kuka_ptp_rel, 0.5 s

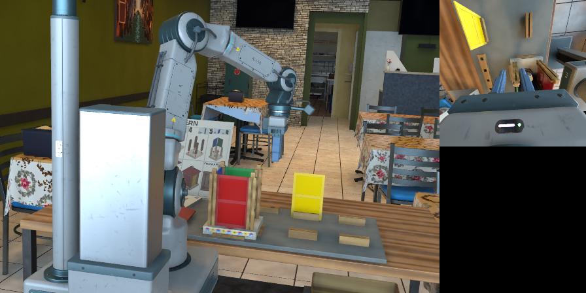R joints -8 19 -47 100 15 67 48, 463 -231 225, -1 0 -100, -100 2 1, 30. Torso joints 491. Base. Camera -994 -339 504, 97 18 -17, 20 -98 5

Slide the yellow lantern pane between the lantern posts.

PTP_REL {A1 13.44, A2 16.81, A3 4.92, A4 -21.01, A5 8.75, A6 6.41, A7 -4.98}
